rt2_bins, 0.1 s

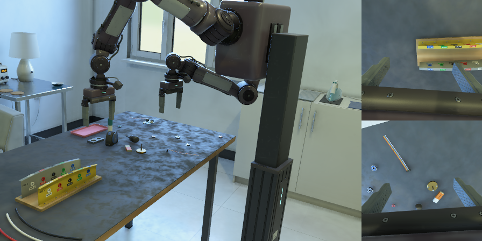R 372 50 239, 0 0 -100, 0 100 0, 110. L 404 437 254, 0 0 -100, 0 100 0, 110. Base. Camera -581 1328 667, 55 -79 -29, -80 -59 7

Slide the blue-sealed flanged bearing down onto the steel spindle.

0 128 128 128 128 128 128 0 128 128 128 128 128 128 0 128 145 129
